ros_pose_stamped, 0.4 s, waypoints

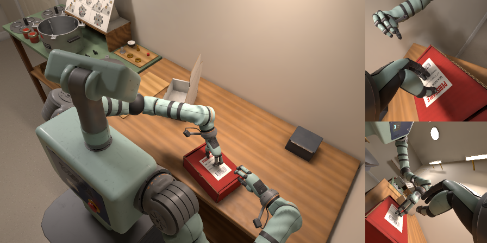R 323 -292 191, 29 72 -63, 10 63 77, 18, tips 13 24 105, 17 54 105, 3 54 106. L 375 -153 95, 1 2 -100, 23 97 2, 29, tips 12 -19 104, 17 -60 105, 3 -60 105. Base. Camera -190 -417 1005, 53 40 -75, 63 -78 4
right_pose: {position: {x: 0.3233, y: -0.2916, z: 0.1910}, orientation: {x: 0.108, y: 0.896, z: 0.415, w: 0.114}}
right_gripper: {position: 0.0176}
right_thumb: {thumb_x: 0.0131, thumb_y: 0.0239, thumb_z: 0.1048}
right_index: {index_x: 0.0172, index_y: 0.0541, index_z: 0.1049}
right_middle: {middle_x: 0.0031, middle_y: 0.0541, middle_z: 0.1055}
left_pose: {position: {x: 0.3752, y: -0.1534, z: 0.0948}, orientation: {x: 0.115, y: 0.993, z: 0.012, w: 0.003}}
left_gripper: {position: 0.0287}
left_thumb: {thumb_x: 0.0122, thumb_y: -0.0186, thumb_z: 0.1044}
left_index: {index_x: 0.0175, index_y: -0.0599, index_z: 0.1054}
left_middle: {middle_x: 0.0031, middle_y: -0.0600, middle_z: 0.1053}
base: {forward: 0.0000, left: 0.0000, turn_left: 0.000}

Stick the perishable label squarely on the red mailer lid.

right_pose: {position: {x: 0.3242, y: -0.2916, z: 0.1920}, orientation: {x: 0.108, y: 0.896, z: 0.415, w: 0.114}}
right_gripper: {position: 0.0167}
right_thumb: {thumb_x: 0.0132, thumb_y: 0.0244, thumb_z: 0.1047}
right_index: {index_x: 0.0167, index_y: 0.0540, index_z: 0.1049}
left_pose: {position: {x: 0.3733, y: -0.1035, z: 0.1448}, orientation: {x: 0.115, y: 0.993, z: 0.021, w: 0.003}}
left_gripper: {position: 0.0407}
left_thumb: {thumb_x: 0.0122, thumb_y: -0.0136, thumb_z: 0.1044}
left_index: {index_x: 0.0182, index_y: -0.0665, index_z: 0.1059}
left_middle: {middle_x: 0.0033, middle_y: -0.0666, middle_z: 0.1055}
base: {forward: -0.0004, left: -0.0001, turn_left: 0.000}
